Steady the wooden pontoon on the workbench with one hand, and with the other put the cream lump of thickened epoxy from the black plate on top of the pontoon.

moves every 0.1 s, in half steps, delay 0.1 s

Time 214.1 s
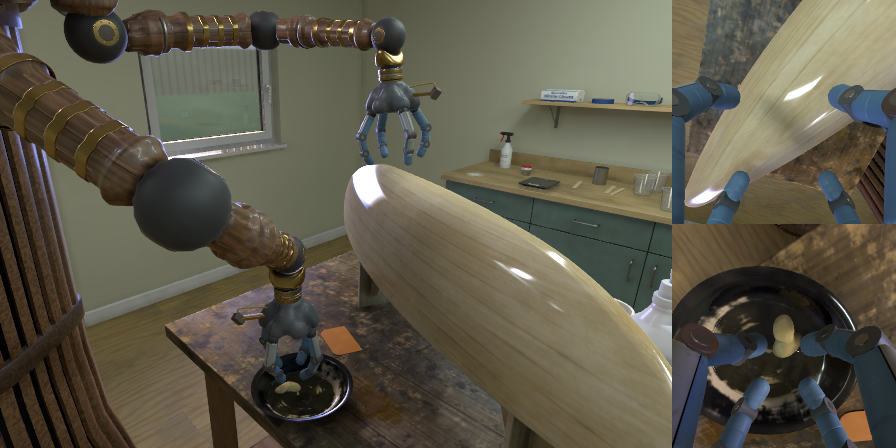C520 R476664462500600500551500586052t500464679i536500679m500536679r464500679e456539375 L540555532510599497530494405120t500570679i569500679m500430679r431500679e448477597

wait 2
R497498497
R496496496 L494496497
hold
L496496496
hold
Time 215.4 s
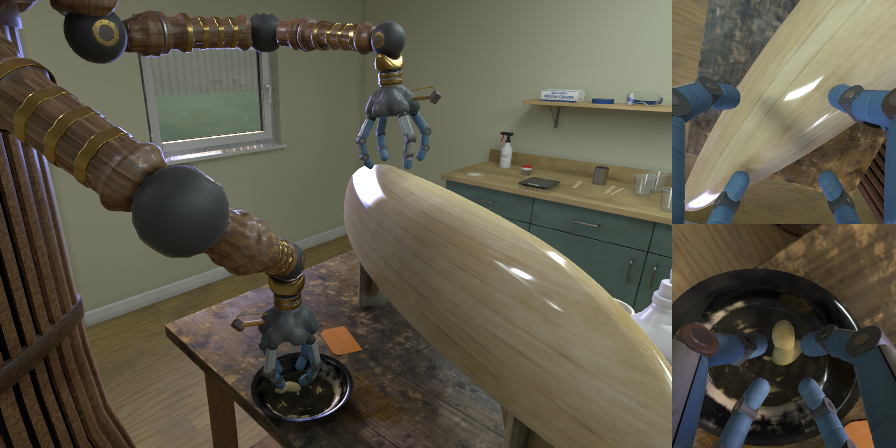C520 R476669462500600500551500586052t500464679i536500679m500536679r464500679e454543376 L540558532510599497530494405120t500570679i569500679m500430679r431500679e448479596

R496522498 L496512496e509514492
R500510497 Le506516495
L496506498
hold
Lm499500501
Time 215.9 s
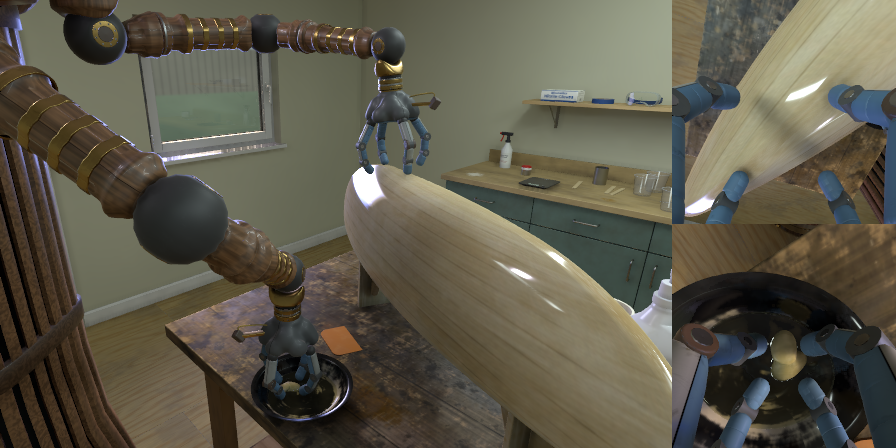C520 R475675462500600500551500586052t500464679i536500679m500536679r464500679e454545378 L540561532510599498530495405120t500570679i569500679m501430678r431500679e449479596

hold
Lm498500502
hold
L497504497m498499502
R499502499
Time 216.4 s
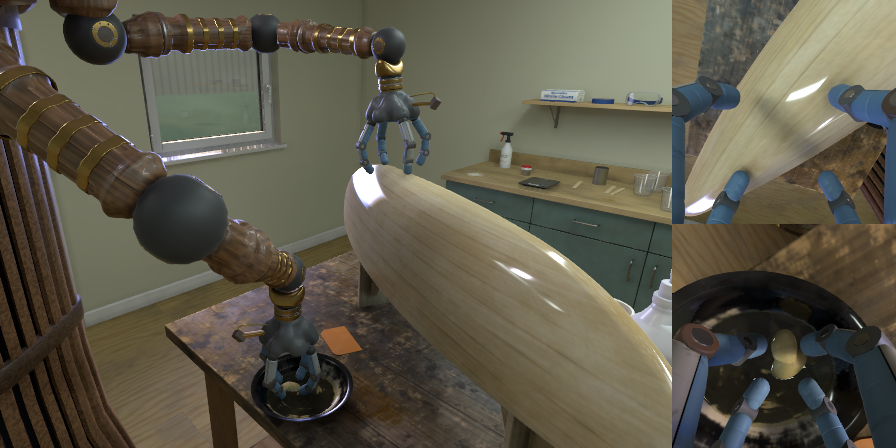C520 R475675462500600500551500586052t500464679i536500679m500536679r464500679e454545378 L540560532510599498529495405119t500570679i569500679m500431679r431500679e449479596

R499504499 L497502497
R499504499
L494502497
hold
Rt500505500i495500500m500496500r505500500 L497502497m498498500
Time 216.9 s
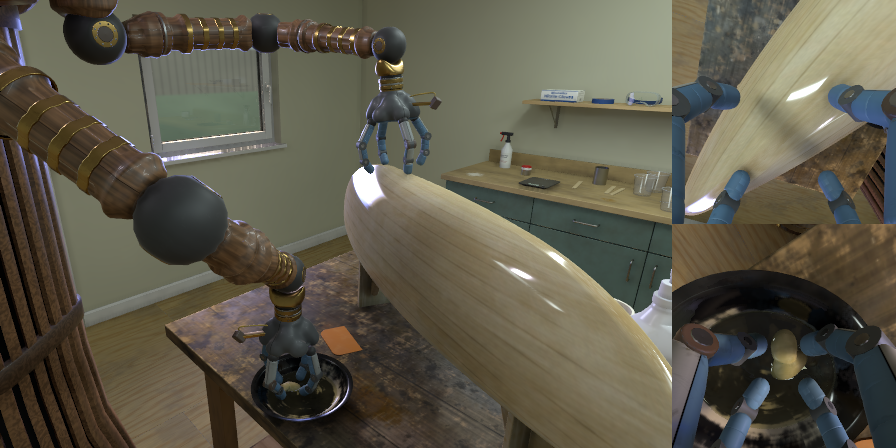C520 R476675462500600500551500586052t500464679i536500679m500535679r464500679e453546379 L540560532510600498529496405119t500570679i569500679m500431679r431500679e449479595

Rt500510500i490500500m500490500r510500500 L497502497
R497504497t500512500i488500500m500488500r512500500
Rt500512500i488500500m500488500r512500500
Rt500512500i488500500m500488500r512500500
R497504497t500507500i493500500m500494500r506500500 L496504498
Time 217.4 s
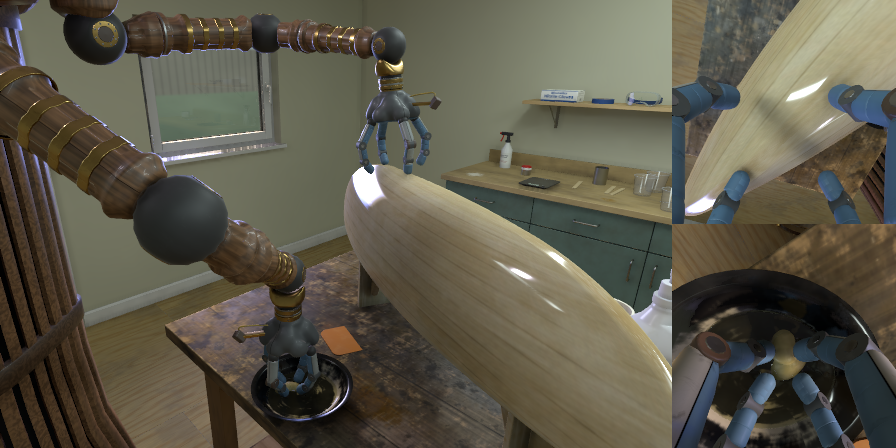C520 R476675462500600500551500586029t500476679i525500679m500525679r475500679e454546379 L540560532510599498529495405120t500570679i569500679m500431679r431500679e449479596

Rt500506497i490500496m500491496r509500496
Rt500512493i481500490m500482490r518500490
R500502497t500516491i476500486m500476486r523500486 Lm498497500
R499500499i480500488m500480489r518500489
R497502497t500511494
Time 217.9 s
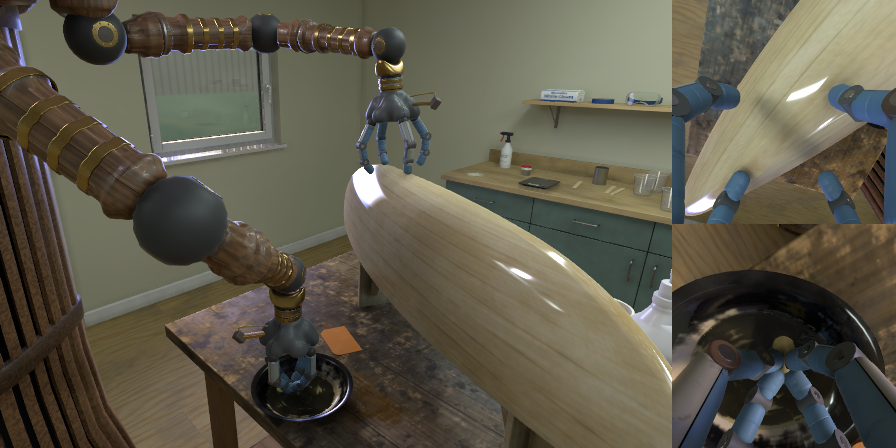C520 R476675462500600500551500586006t500487676i514500676m500513676r489499675e453546379 L540560532510599498529496405119t500570679i569500679m500431679r431500679e449479596

R497504497
hold
hold
hold
Lm498497501
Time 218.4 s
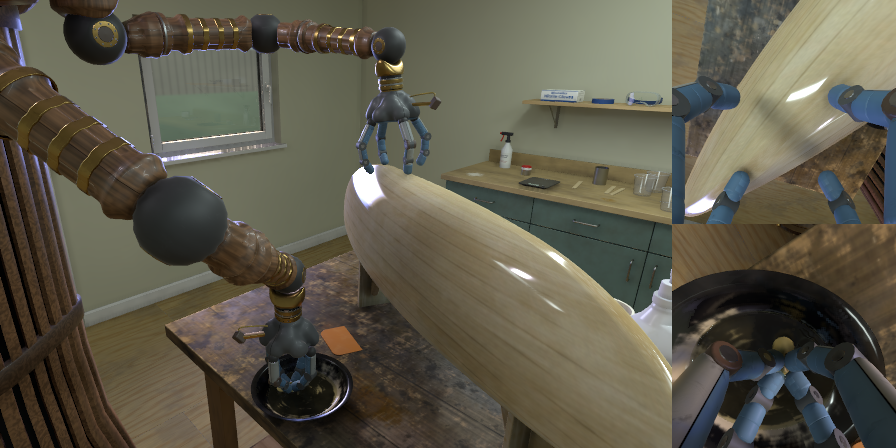C520 R476676462500600500551500586006t500487676i513500676m500512676r489499675e453546379 L540561532510599498529495405120t500570679i569500679m500431678r431500679e449479596

hold
hold
hold
R499490499r515501491
R497478497 Lm498497501
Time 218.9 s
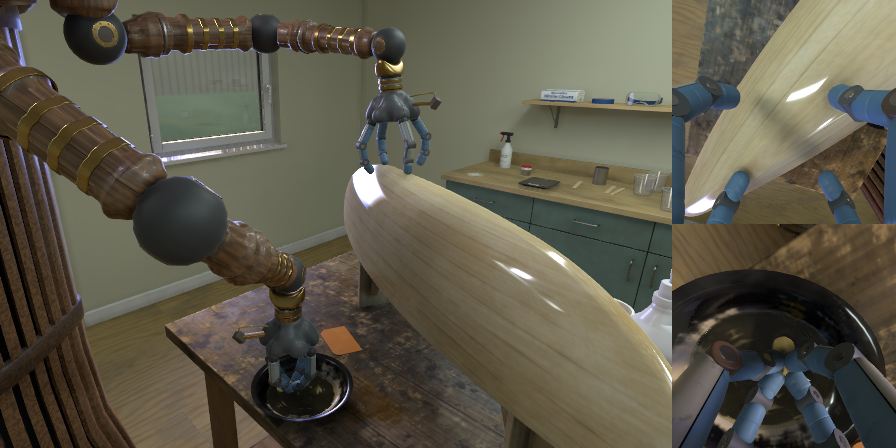C520 R476676462500600500551500586005t500487676i513500676m500512676r489499675e453546379 L540560532510599498529495405120t500570679i569500679m500430678r431500679e449479596

R499464499
R500450500 L494502497
R503434500e518464487
R504422499e522456485 L496502498m498497501
R508410500e522450483
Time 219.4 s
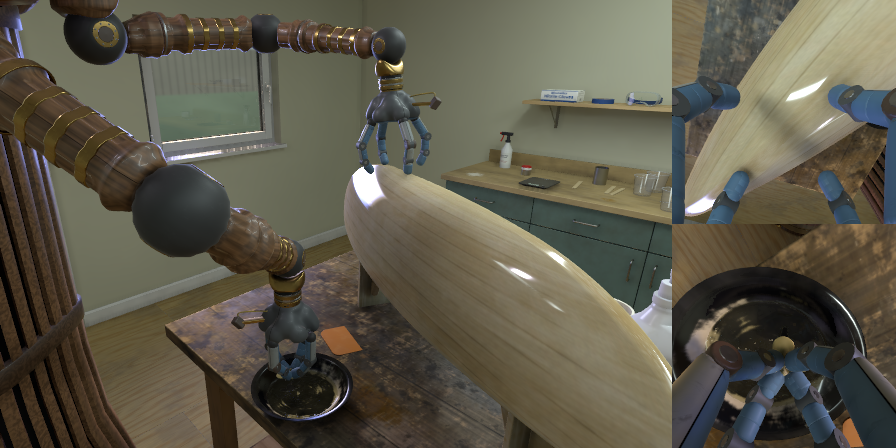C520 R476664462500600500551500586005t500487676i513500676m500512676r489499675e456540375 L540560532510599498529495405120t500570679i569500679m500430679r431500679e449479596

R513402499e520448484
R516398499e520446484
R518398499e519446485 Lm499497501
R523398501e519444491
R527398500e519444497
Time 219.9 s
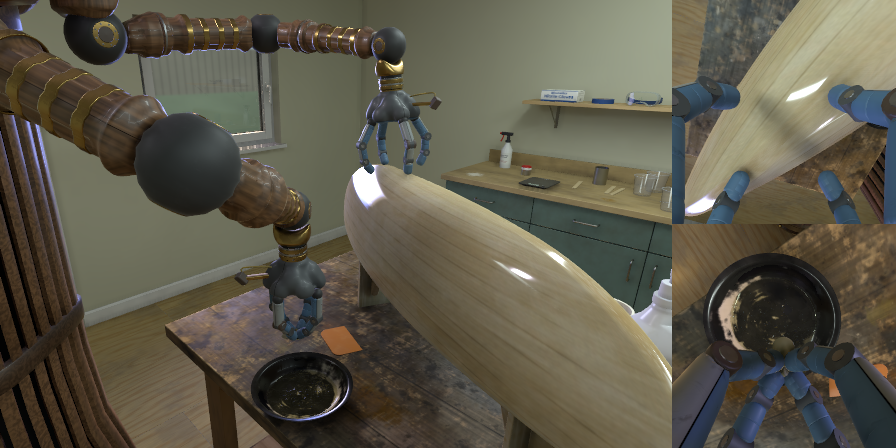C520 R480637462501600500551500586005t500487676i513500676m500512676r489499675e461525368 L540560532510599498529495405120t500570679i569500679m500430679r431500679e449479596

R528400501e516448496
R531402501e514448498
R534402501e514446501
R538404500e513448502
R542406502e512450508
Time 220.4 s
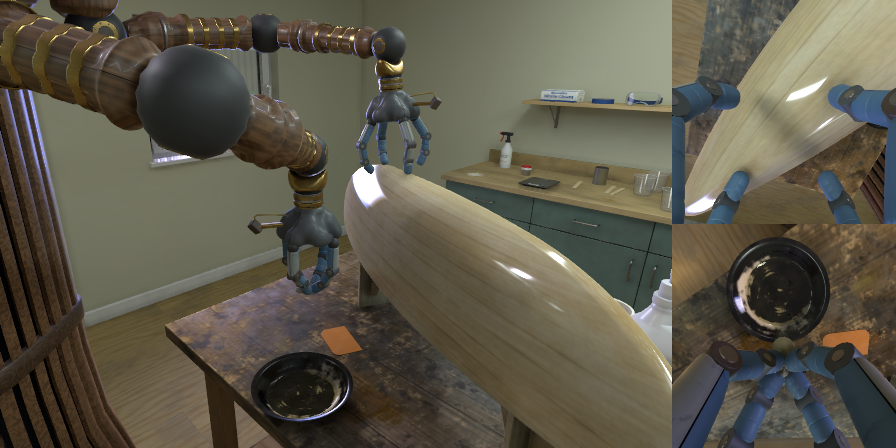C520 R489609463500600500551500586005t500487676i513500676m500512676r489499675e465509366 L540560532510600498530495405120t500570679i569500679m500430679r431500679e449479596

R545406502e511452509
R548408502e511450512
R551412502
R555414501
R558416501 Lm499498500
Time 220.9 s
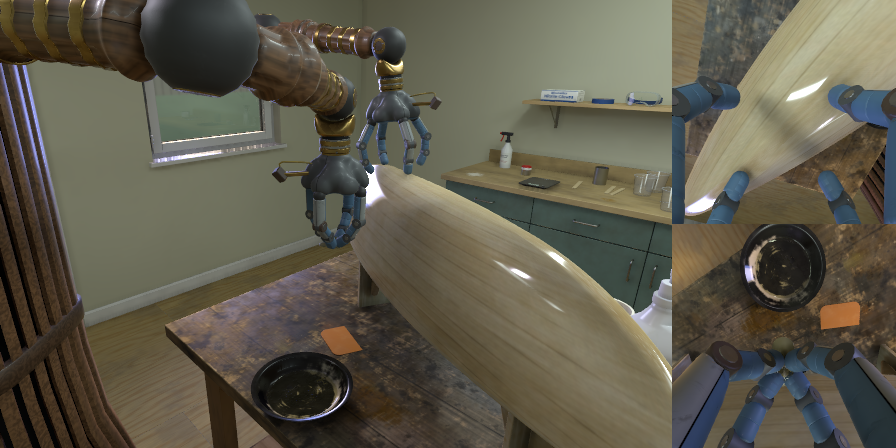C520 R503584464500600500551500586005t500487676i513500676m500512676r489499675e468494367 L540560532510600498530496405121t500570679i569500679m500430679r431500679e449479596

R564420501e511458530
R568424503e513460535 Lm499499500
R573426503e512468543
R576432503e512470549
R579440503
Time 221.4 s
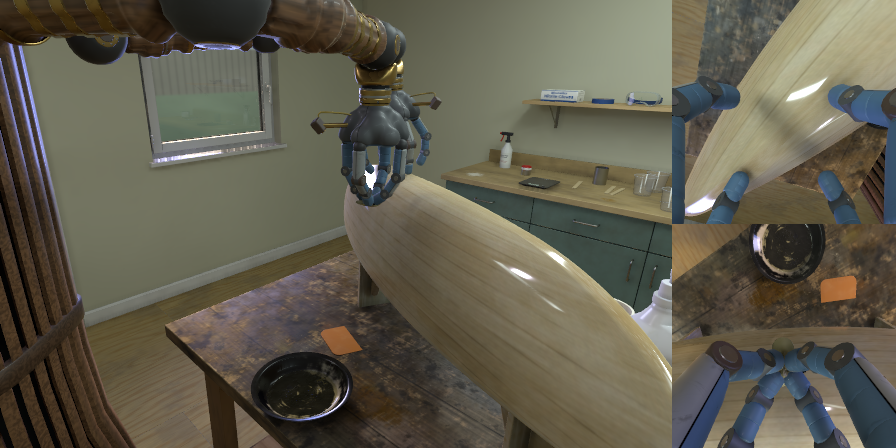C520 R520564465499600500551500586005t500487676i513500676m500512676r489499675e471483374 L540560532510599498530495405121t500570679i569500679m500429679r431500679e449479596

R585450504
R585462504
R582476503e511494580 Lm499499501
R573492503e509498584
R565504503
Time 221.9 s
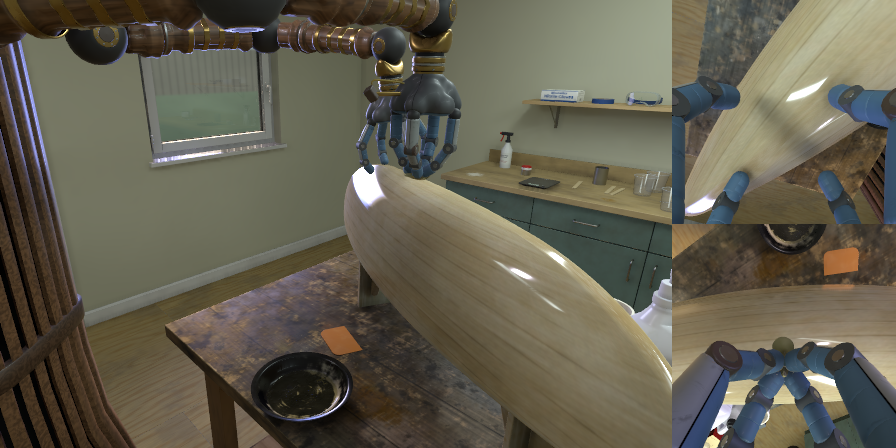C520 R546549466498600500551501586005t500487676i513500676m500512676r489499675e473478390 L540560532510599498530495405121t500570679i569500679m500430679r431500679e449479596

R551518502 Lm499500501
R537528502
R521536499
R511534498
R503526497
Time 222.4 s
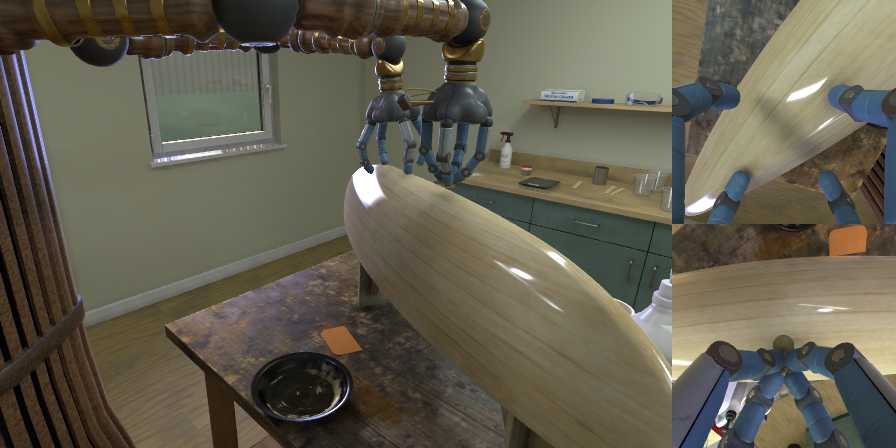C520 R559555468499600500551501586005t500487676i513500676m500512676r489499675e474482406 L540560533510600498530495405120t500570679i569500679m500430679r431500679e449479596

R497520497
hold
hold
Lm499500500
hold
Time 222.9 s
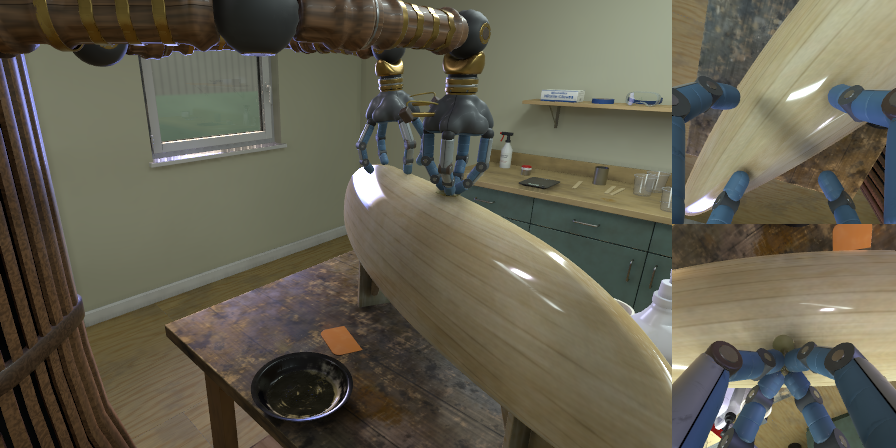C520 R560559468500600500551500586005t500487676i513500676m500512676r489499675e474485407 L540560532510599498529495405120t500570679i569500679m500430679r431500679e449479596

hold
hold
R494500497
R493502495
hold
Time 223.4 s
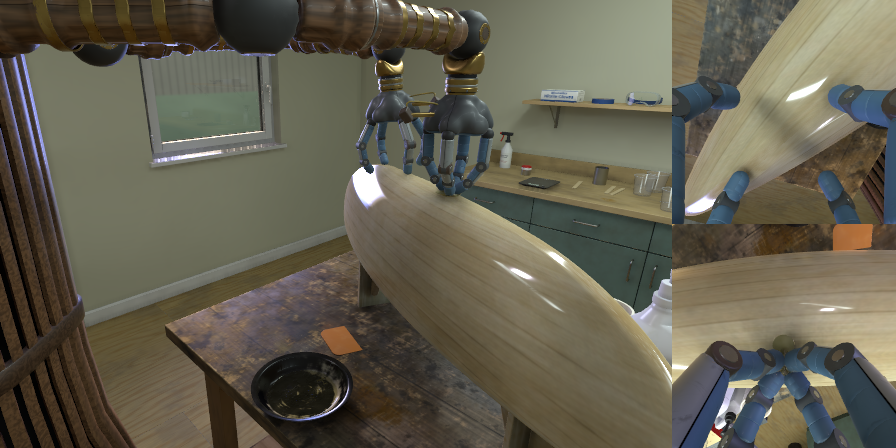C520 R560559468500600500551500586005t500487676i513500676m500512676r489499675e474485407 L540560532510599498529495405120t500570679i569500679m500430679r431500679e449479596

hold
hold
Rt500507495i487500492m500488492r510501493
R494498497t500492500i504500498m500505499r494501499
Rt500482501i522500502m500523502r475501503
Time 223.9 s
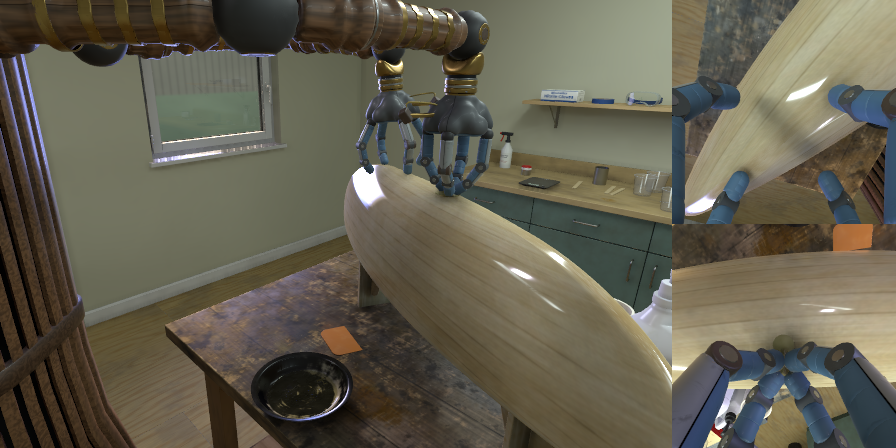C520 R560559468500600500551500586005t500487676i513500676m500512676r489499675e474485406 L540560532510599498529495405120t500570679i569500679m500430679r431500679e449479596

Rt500476502i529500503m500530504r470501504
Rt500477503i526500504m500526504r473500504
Ri514500502r486500502
hold
Ri501500500m500501500
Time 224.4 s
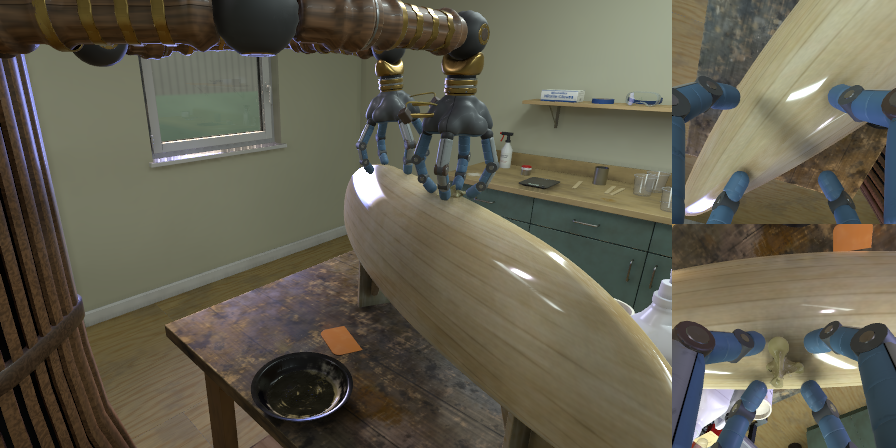C520 R560559468500600500551500586062t500459679i541500679m500541679r459500678e474485406 L540560532510599498530495405120t500570679i569500679m500430679r431500679e449479596

Lm499501501
R497496497
hold
R494496497
R494496497
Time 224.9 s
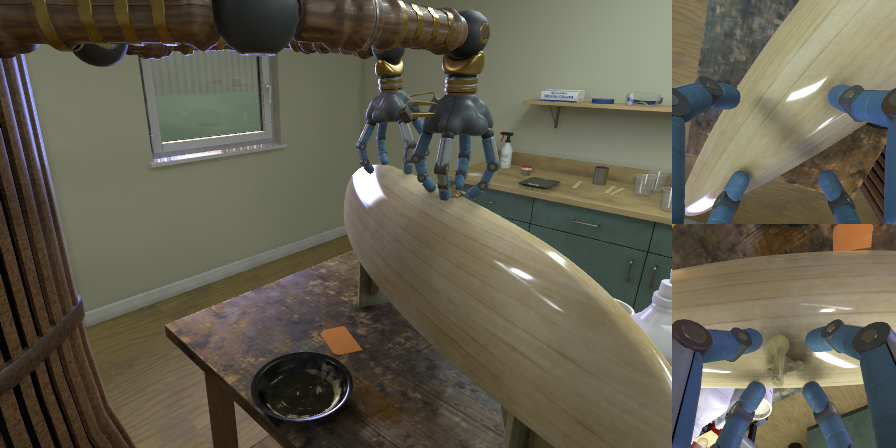C520 R560559468500600500551500586065t500457679i542500679m500542679r458500679e474485406 L540560532510600498530495405120t500570679i569500679m500430679r431500679e449479596

R497494497
R497492497
R494486497
R494476497
R493468495e499482517
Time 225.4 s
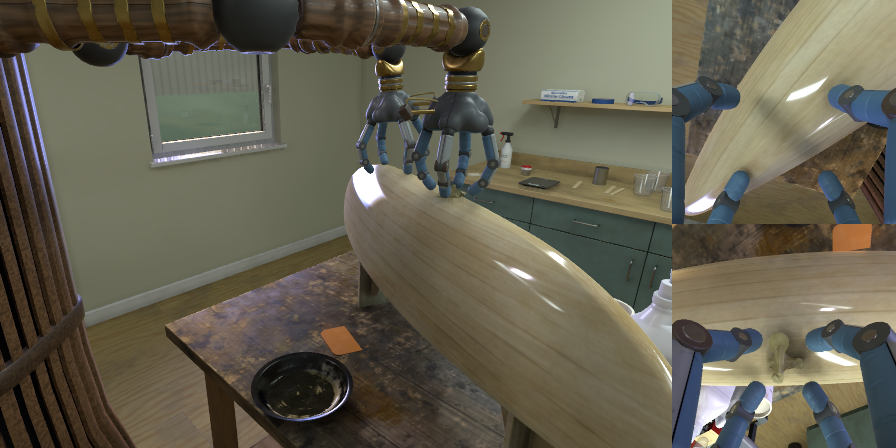C520 R560557468500600500551500586065t500457679i542500679m500542679r458500679e474484406 L540560532510600498530496405120t500570679i569500679m500430679r431500679e449479596

R490460495 L496492496t500505500i506500500m499495500r494500500
R489450494 L494472497t500511500i512500500m499487500r488500500
R481442491 L489444497t500512500i512500500m500487499r488500500
R472434490 L482418492m501492500e496460498
R461434487 L468410486e496454498
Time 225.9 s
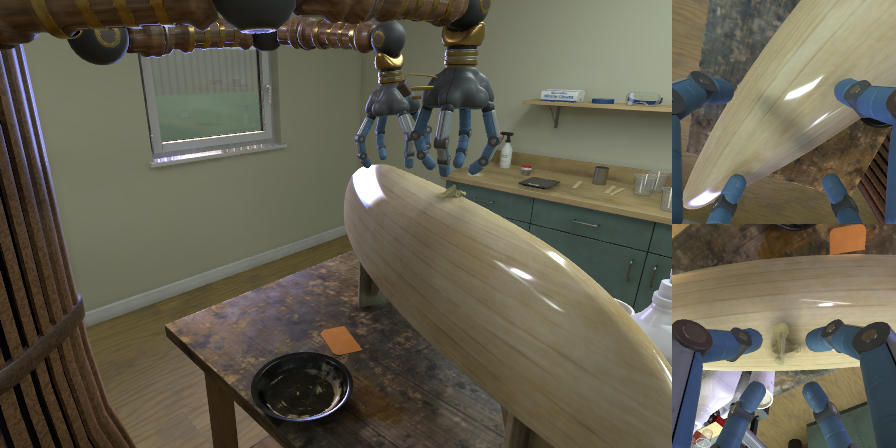C520 R559547467500600500551500586065t500457679i542500679m500542679r458500679e474477402 L540557532510599497530495405134t500577679i576500679m499423679r424500679e448476597

R454438482 L455414484m501499500e490458504
R453450481 L448428482e488464505
R454464485 L448448482
R462476488 L457466485
R472484490e498488491 L467478487
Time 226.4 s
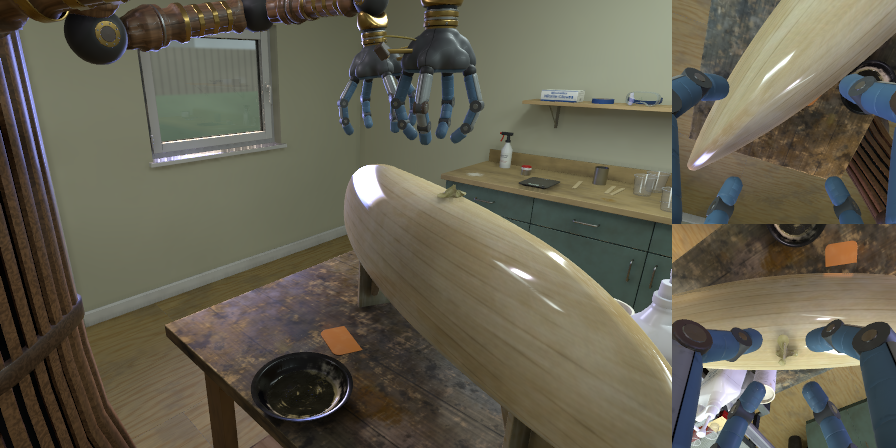C520 R548531464501600500551500586065t500457679i542500679m500542679r458500679e472469389 L529535529511599497530494405145t500582679i582500679m500418679r418500679e442464601

R482492492e499492499 L478488491
R490496495e501504504 L487494495
hold
hold
L497498497
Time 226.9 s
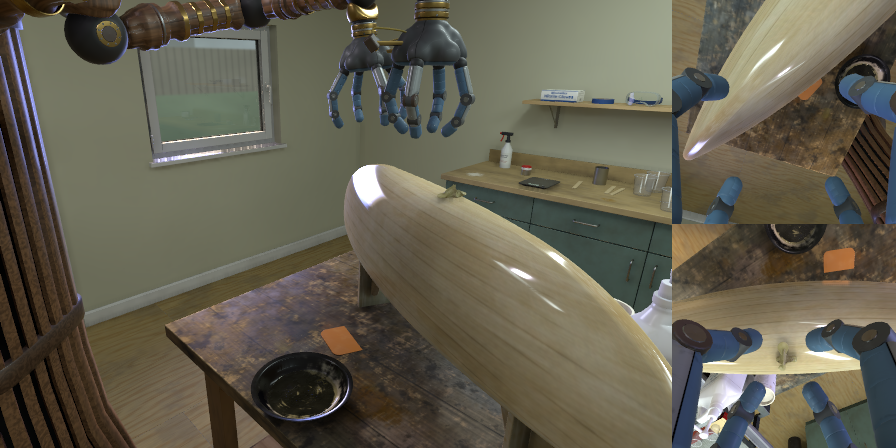C520 R543528463500600500551500586065t500457679i542500679m500542679r458500679e472467386 L523531527510599497530494405145t500582679i582500679m500417679r418500679e440462602

hold
hold
hold
L497498497
hold
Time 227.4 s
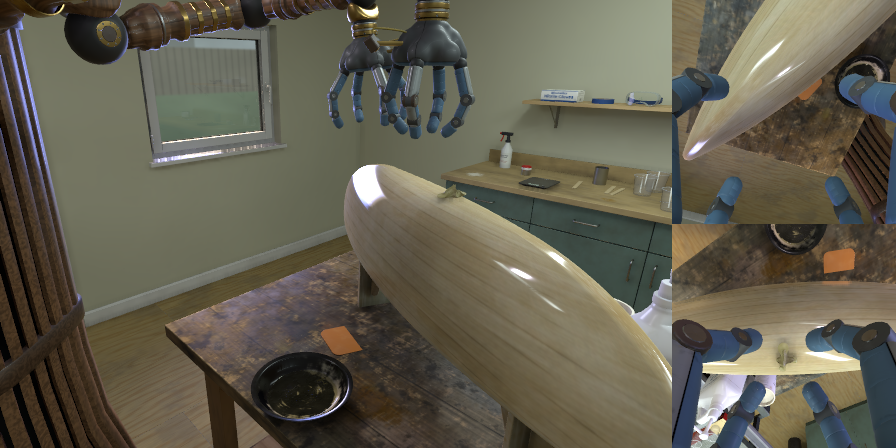C520 R543528463500600500551500586065t500457679i542500679m500542679r458500679e472467386 L523531527510599497530494405145t500582679i582500679m500417679r418500679e440462602

hold
hold
hold
hold
hold
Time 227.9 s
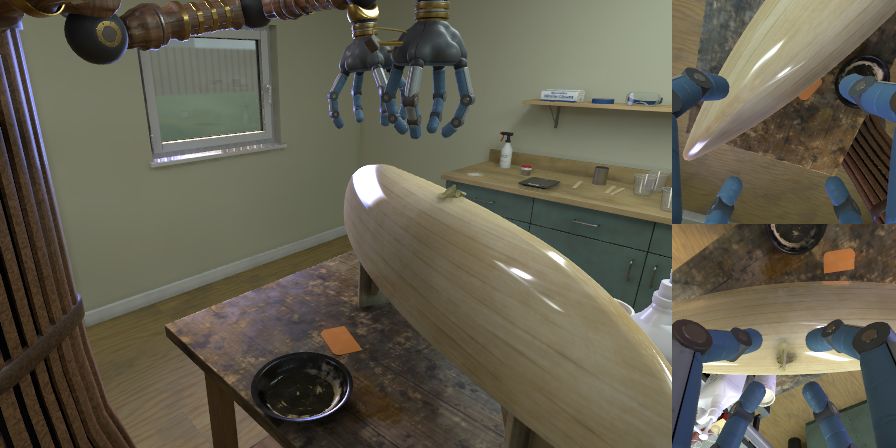C520 R543529463500600500551500586065t500457679i542500679m500542679r458500679e472467386 L523531527510599497530494405145t500582679i582500679m500417679r418500679e440462602

hold
hold
hold
hold
hold
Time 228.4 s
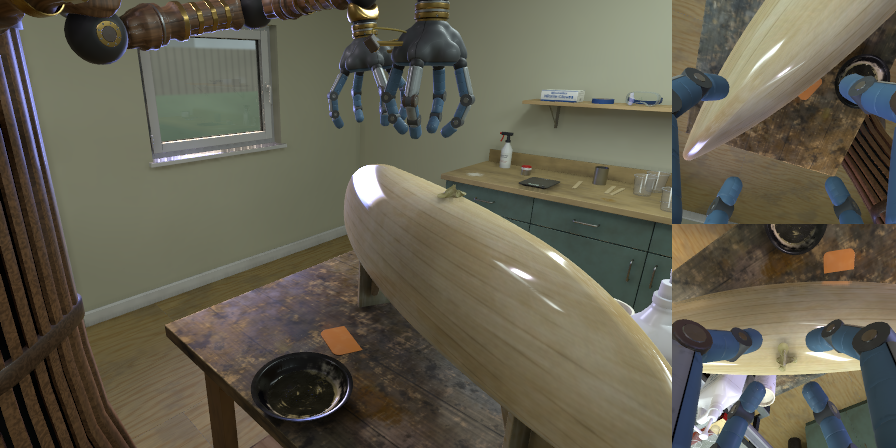C520 R543529463500600500551500586065t500457679i542500679m500542679r458500679e472467386 L523531527510599497530494405145t500582679i582500679m500417679r418500679e440462602

hold
hold
hold
hold
hold
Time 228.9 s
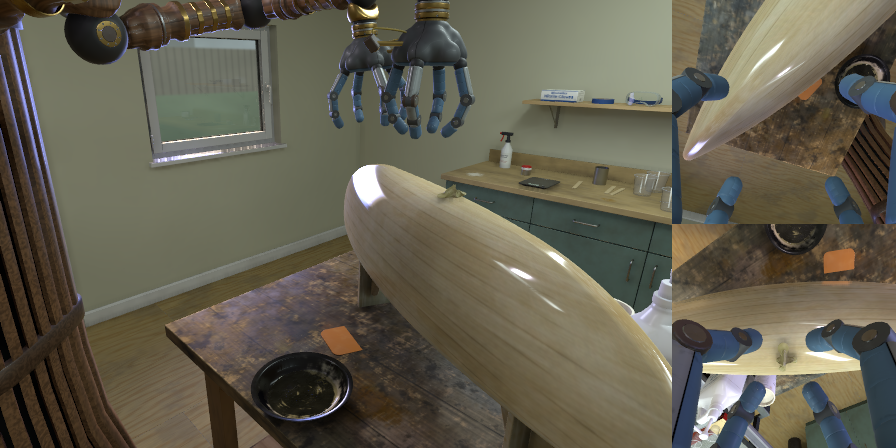C520 R543529463500600500551500586065t500457679i542500679m500542679r458500679e472467386 L523531527510599497530494405145t500582679i582500679m500417679r418500679e440462602

hold
hold
hold
hold
hold
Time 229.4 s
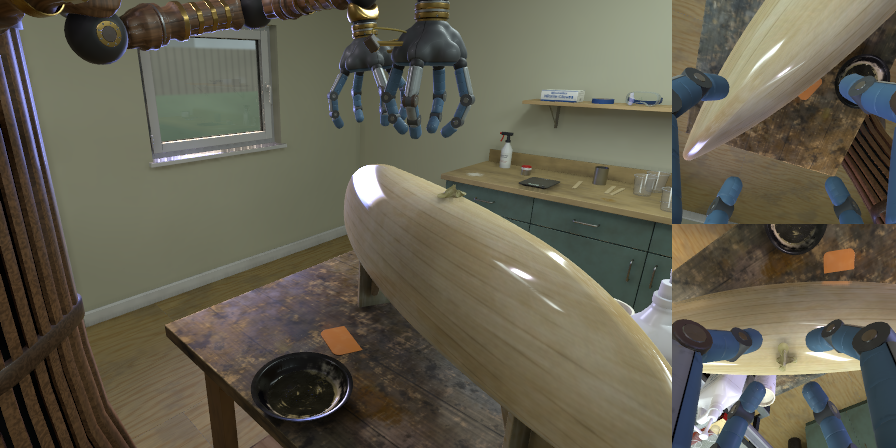C520 R543529463500600500551500586065t500457679i542500679m500542679r458500679e472467386 L523531527510599497530494405145t500582679i582500679m500417679r418500679e440462602

done
